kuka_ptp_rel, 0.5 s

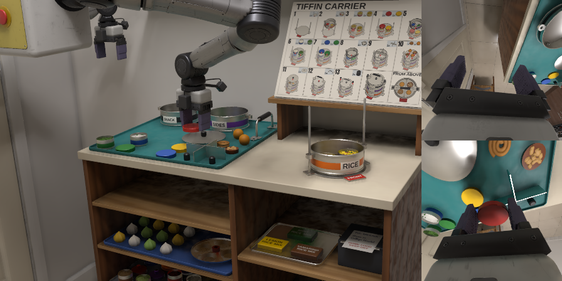R joints 70 47 -110 116 60 -66 84, 386 -206 90, 0 1 -100, -10 -100 -1, 59. L joints 53 43 -50 92 64 -103 37, 559 300 238, 0 0 -100, 0 -100 0, 94. Torso joints 491. Base. Camera -860 -1215 532, 76 58 -29, 60 -80 -5

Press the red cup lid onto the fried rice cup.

R: PTP_REL {A1 4.47, A2 10.92, A3 1.76, A4 -7.60, A5 10.04, A6 2.65, A7 -11.36}
R: GRIP(48.6)
